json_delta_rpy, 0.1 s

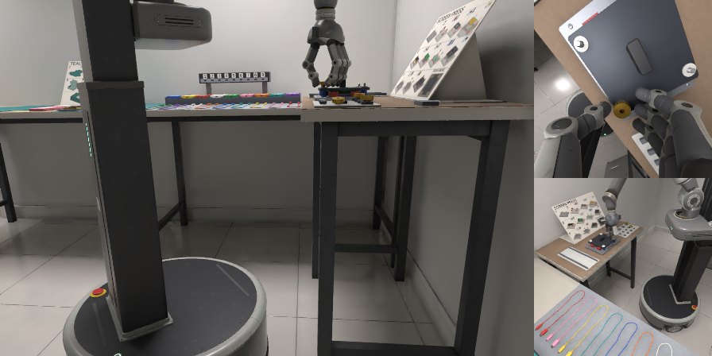R 531 -94 917, 0 0 -100, 32 -95 0, 39, tips 0 -32 176, 30 29 178, 0 30 178, -30 29 178. Base. Camera -254 -997 909, 51 82 -26, 85 -53 -2

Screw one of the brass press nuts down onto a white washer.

{"arm": {"rotation": {"roll": 0.0, "pitch": 0.0, "yaw": 12.4}}}
